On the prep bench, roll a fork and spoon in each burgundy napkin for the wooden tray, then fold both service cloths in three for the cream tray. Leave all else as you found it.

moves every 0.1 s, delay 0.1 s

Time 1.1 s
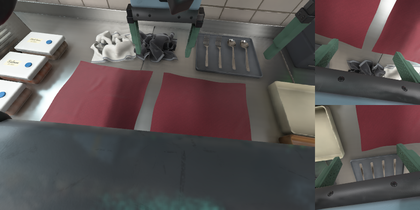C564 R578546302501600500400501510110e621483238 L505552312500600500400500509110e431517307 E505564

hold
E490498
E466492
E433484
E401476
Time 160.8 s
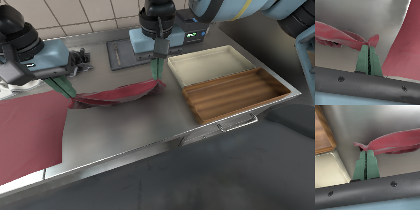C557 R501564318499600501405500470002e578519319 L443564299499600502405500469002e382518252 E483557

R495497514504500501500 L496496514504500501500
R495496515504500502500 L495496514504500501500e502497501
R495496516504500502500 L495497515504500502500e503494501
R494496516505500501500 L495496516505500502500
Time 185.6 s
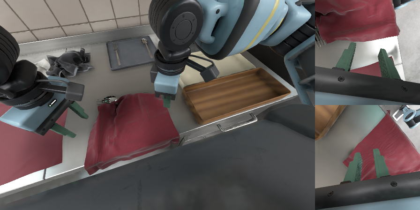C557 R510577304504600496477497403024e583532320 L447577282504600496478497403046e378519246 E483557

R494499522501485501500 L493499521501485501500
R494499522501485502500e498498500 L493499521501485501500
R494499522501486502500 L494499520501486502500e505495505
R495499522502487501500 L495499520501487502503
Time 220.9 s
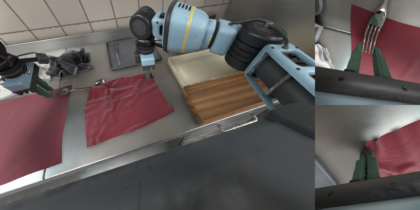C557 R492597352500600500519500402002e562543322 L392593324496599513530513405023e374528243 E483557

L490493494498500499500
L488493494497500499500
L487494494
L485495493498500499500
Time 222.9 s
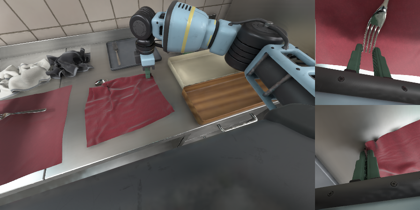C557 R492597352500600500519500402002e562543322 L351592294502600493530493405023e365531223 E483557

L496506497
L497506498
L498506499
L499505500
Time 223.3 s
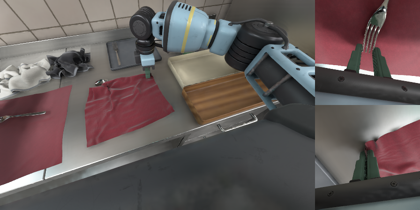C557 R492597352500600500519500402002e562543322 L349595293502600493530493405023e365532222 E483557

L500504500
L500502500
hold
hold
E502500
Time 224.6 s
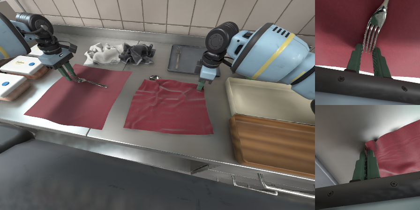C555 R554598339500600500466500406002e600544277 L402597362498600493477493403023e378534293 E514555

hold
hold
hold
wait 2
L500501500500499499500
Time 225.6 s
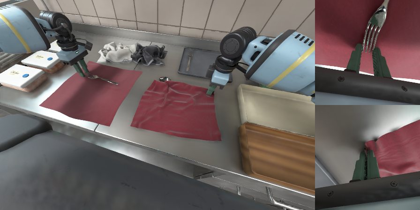C554 R561598336500600500460500408002e602544271 L410598368499600493475493403023e382534300 E517554

L500503500500497500511
L500503500
hold
L500500500
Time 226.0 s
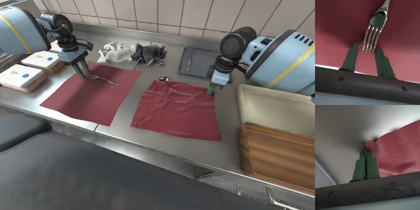C554 R561598336500600500460500408002e602544271 L410598368499600493478493403034e382534300 E517554

hold
hold
L500496500501500500500
L500492500501501500503
L500490500502502500500
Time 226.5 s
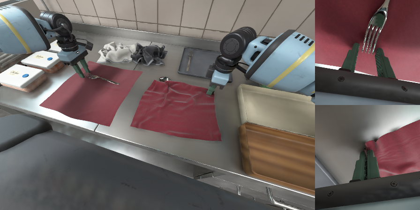C554 R561598336500600500460500408002e602544271 L410598368499600494478494403034e382534300 E517554

L500490501502503499504
L500490501502503499500
L500489501502502500506
L500490501502502500500
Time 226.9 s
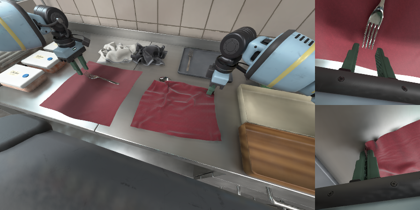C554 R561598336500600500460500408002e602544271 L410593368499600497474497403035e380533299 E517554

L500491500502503499500
L502492500502502499500
L505493500
L510494499e503493501
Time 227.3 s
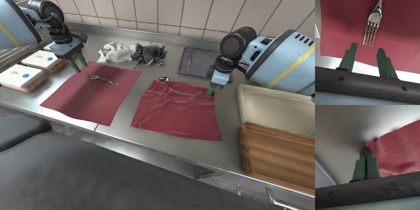C554 R561598336500600500460500408002e602544271 L411589368500600500471500404040e379532297 E517554

L515494498500500500503
L522493497
L528494497
L534494497
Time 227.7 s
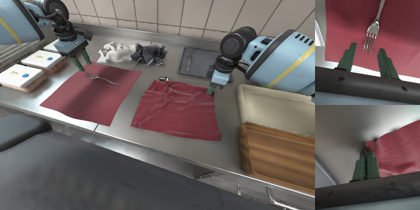C554 R561598336500600500460500408002e602544271 L419586367500600500471500404043e381529299 E517554

L538494496
L543494494
L547495494500501500503
L549495494e523491514
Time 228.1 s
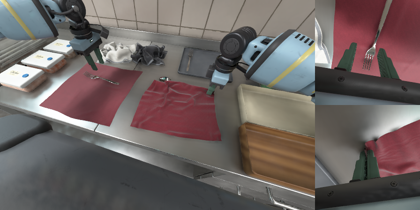C554 R561598336500600500460500408002e602544271 L434583365500600500471500404043e387528303 E517554

L550496494e527489515
L551496494
L551496495
L550496495
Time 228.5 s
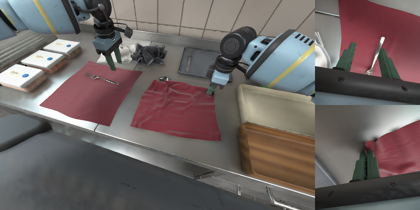C554 R561598336500600500460500408002e602544271 L459581362500600500471500404046e399524310 E517554

L547497494
L543498495
L539499496500500499503
L534499496e526496506
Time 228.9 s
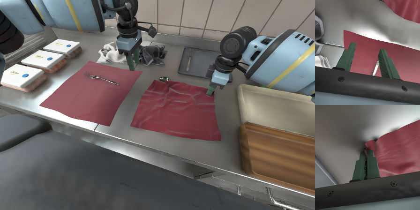C554 R561598336500600500460500408002e602544271 L479580360500600500471500404046e413522316 E517554

L529500496500500500500
L524500497
L521501498
L519501499
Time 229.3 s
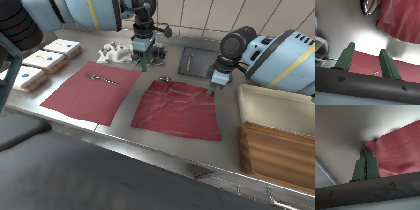C554 R561598336500600500460500408002e602544271 L491580358500600500471500404049e424521318 E517554

L518502499
L516503498
L515504498
L513504499
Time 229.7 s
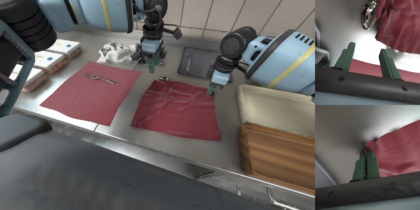C554 R561598336500600500460500408002e602544271 L499581358500600500471500404049e431522319 E517554

L512504499
L511504499
L510504499
L508504499
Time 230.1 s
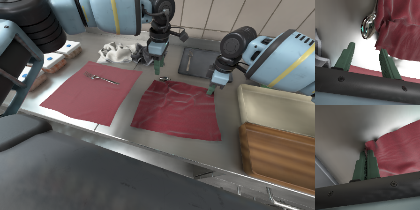C554 R561598336500600500460500408002e602544271 L504583357500600500471500404049e436523320 E517554

L507504499
L506504500
L505503500
L503502500
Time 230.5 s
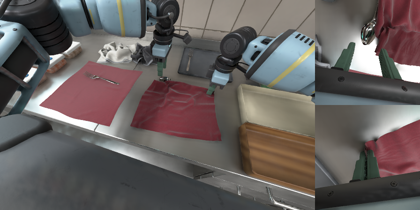C554 R561598336500600500460500408002e602544271 L507585357500600500471500404049e439524320 E517554

hold
hold
L498504501500501500500
L497508502500502500500
L496512502500503500500
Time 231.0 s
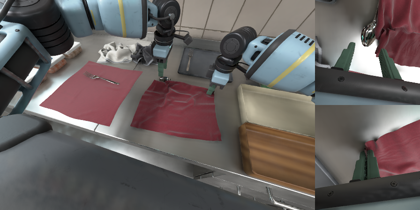C554 R561598336500600500460500408002e602544271 L508585357500600500471500404049e440525320 E517554

L496513502500503500496
L496512502500504500500
L497512502500504500500
L498513501500503500500
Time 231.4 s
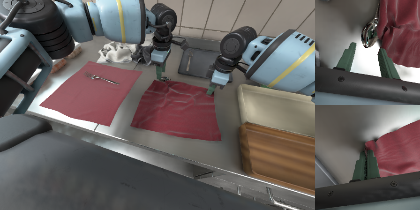C554 R561598336500600500460500408002e602544271 L506590358500600500466500406045e439528320 E517554

L499512501500502500500
L500510500
L501509500e501502500
L502506499e502501500
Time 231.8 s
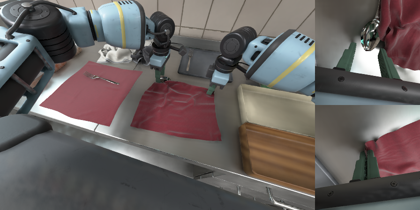C554 R561598336500600500460500408002e602544271 L505595358500600500462500407045e438530321 E517554

L503502499e503500500
L504501499e504500500
L505501498e504500500
L505500498e505498500
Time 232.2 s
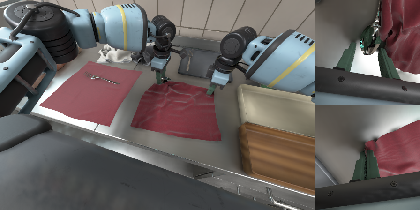C554 R561598336500600500460500408002e602544271 L506598358500600500462500407045e440531321 E517554

L505500498e504500500
Le502501500
hold
hold
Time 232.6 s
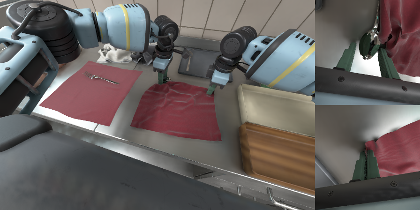C554 R561598336500600500460500408002e602544271 L508598357500600500462500407045e441530321 E517554

L500501500500500500491
hold
hold
hold
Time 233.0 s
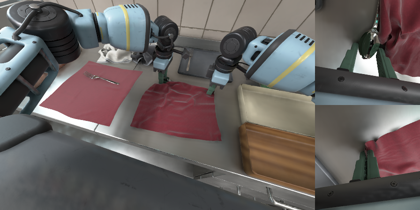C554 R561598336500600500460500408002e602544271 L508598357500600500462500407037e441531321 E517554

L500500500500500500490
L500500500500500500490
L500500500500500500490
L500500500500500500473
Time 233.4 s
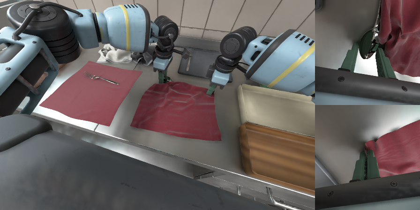C554 R561598336500600500460500408002e602544271 L508598357500600500462500407027e441531321 E517554

hold
hold
hold
hold
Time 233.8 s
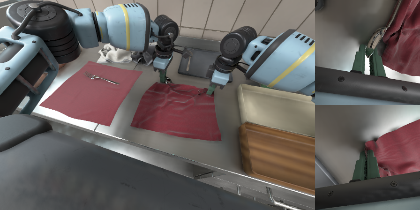C554 R561598336500600500460500408002e602544271 L508597357500600500462500407010e441530321 E517554

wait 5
L499500500
L499498500
L500497500
hold
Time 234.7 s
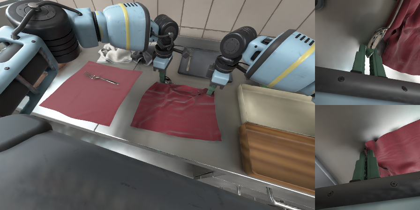C554 R561598336500600500460500408002e602544271 L508597357500600500462500407010e441530321 E517554

hold
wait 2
L498500500497501501500
L497500500495501502500
L497500500495500501500
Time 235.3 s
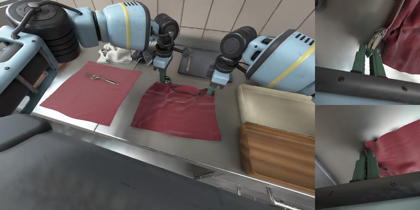C554 R561598336500600500460500408002e602544271 L508596357499600499462498407010e442530321 E517554

L497500501497500501500
L496500502
L497500501502500499500
L497499502504500498500
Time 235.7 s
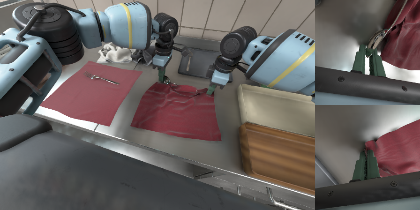C554 R561598336500600500460500408002e602544271 L507597358497600494462493408010e443531321 E517554

L497499502505501497500
L497500502506500497500
L497500502506500498500
L497499502504500498500
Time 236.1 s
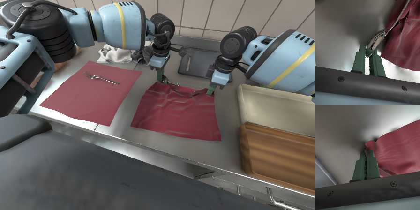C554 R561598336500600500460500408002e602544271 L505597359501600502462502407009e438530321 E517554

L497499502502500498500
L496499502500501500500
L497499501498501501500
L497500500496501502500
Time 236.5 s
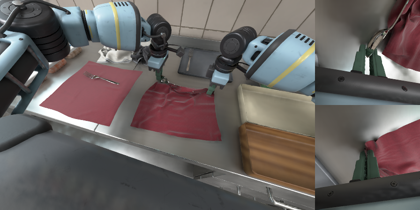C554 R561598336500600500460500408002e602544271 L504596360503600505462506408010e435529321 E517554

L497500500495501502500
L498500500
hold
hold
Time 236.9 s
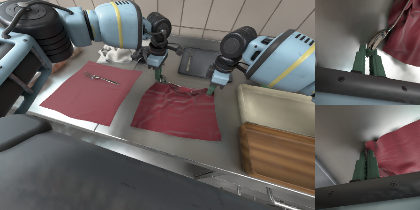C554 R561598336500600500460500408002e602544271 L503596360500600500461500408009e436530321 E517554

hold
hold
L498500500497500501500
L497500501495500502500
L497500501495500502500
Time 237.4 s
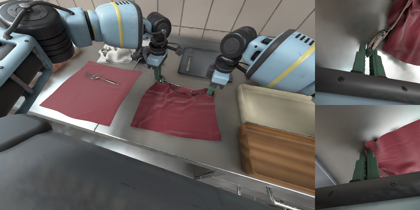C554 R561598336500600500460500408002e602544271 L502596360500600499462499408009e437530321 E517554

L497500501
L497499501
L496499502502500500500
L496499502504500499500
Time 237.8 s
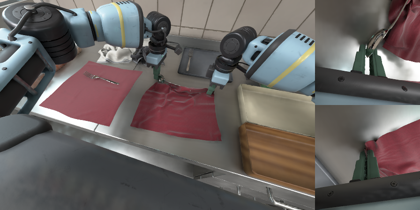C554 R561598336500600500460500408002e602544271 L501596360498600495462494408009e438531321 E517554

L497500502505501497500
L497500502506501497500
L497499502505500497500
L497499502504500498500
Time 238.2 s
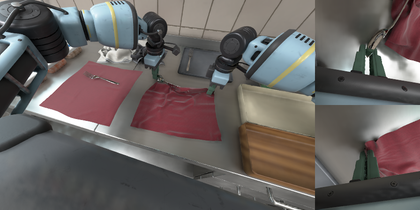C554 R561598336500600500460500408002e602544271 L500596361501600503462503408009e434530321 E517554

L497500502503500499500
L497500502500500500500
L497499501498500501500
L497500500496501502500
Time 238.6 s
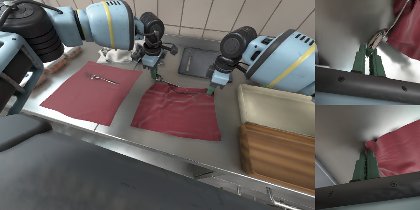C554 R561598336500600500460500408002e602544271 L498596362502600505462505408009e431530321 E517554

L496500500495501502500
hold
hold
L500500500
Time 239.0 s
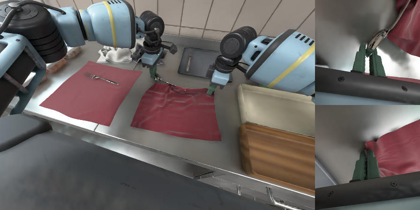C554 R561598336500600500460500408002e602544271 L497596362500600500462500408009e432530321 E517554

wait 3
L499500500497500501500
L497500500495500502500
L497500500495500502500
L497500501
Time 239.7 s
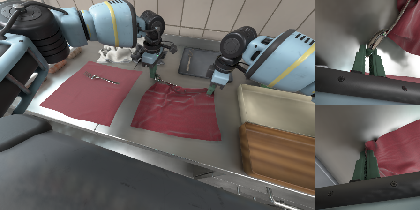C554 R561598336500600500460500408002e602544271 L497596362499600496462496408009e434531321 E517554

L497499501
L497499501501501499500
L497499502504501498500
L498500502506500498500e490495499
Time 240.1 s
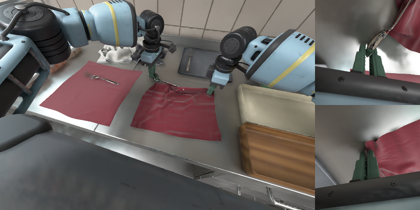C554 R561598336500600500460500408002e602544271 L495596363498600495462495408009e434531321 E517554

L498500502506500498500
L497499502505500497500
L497500502504500498500
L497499502503501499500
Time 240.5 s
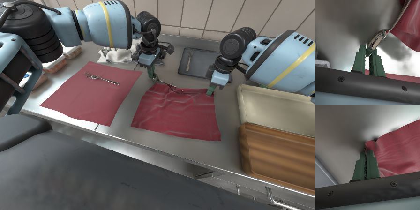C554 R561598336500600500460500408002e602544271 L494596364502600504462504407009e429530321 E517554

L498500501500501500500
L497500501498500500500
L497500501496500501500
L497499500495500502500
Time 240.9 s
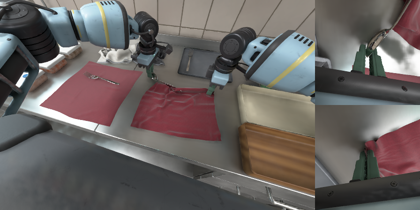C554 R561598336500600500460500408002e602544271 L493596364502600505462505408009e427530320 E517554

hold
L499500500499501501500
hold
hold
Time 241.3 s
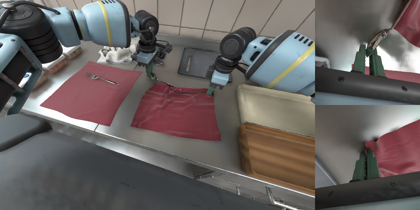C554 R561598336500600500460500408002e602544271 L492596364500600500462500408009e429530321 E517554

hold
hold
L500500500
hold
hold
hold
hold
hold
hold
hold
L500500500
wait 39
L498500500497500501500
L497500500495500502500
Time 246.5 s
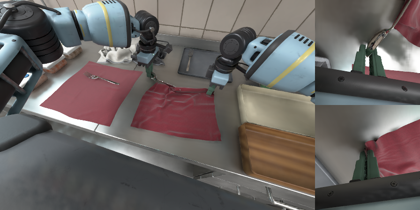C554 R561598336500600500460500408002e602544271 L492596365500600499462499408009e430530321 E517554

L497500501496500502500
L496499501497501501500
L496499501499501500500
L497500502502500499500
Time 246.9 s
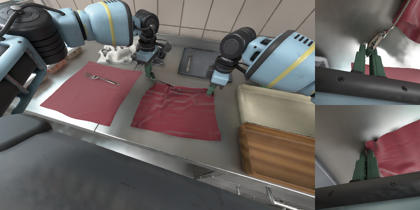C554 R561598336500600500460500408002e602544271 L491596365498600494462493408009e432531321 E517554

L497500502504500498500
L497499502505500498500
L497499503506500498500
L497500503506500497500
